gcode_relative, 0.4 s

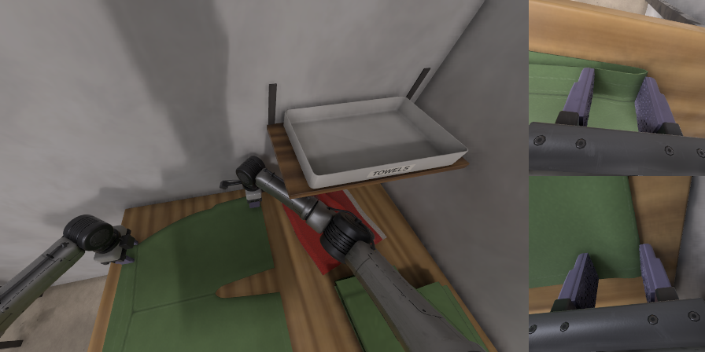R 613 -43 21, 0 0 -100, 100 1 0, 47. L 491 388 21, 0 0 -100, 100 0 0, 47. Base. Camera 233 -14 664, 59 -11 -80, -19 -98 0

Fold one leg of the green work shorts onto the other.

T1 G91 G1 X0.8 Y-0.3 Z-2.1 A-0.1 B0.1 C0.1 S44.0
T2 G91 G1 X-0.4 Y-0.5 Z-2.7 A0.0 B0.1 C0.0 S43.6
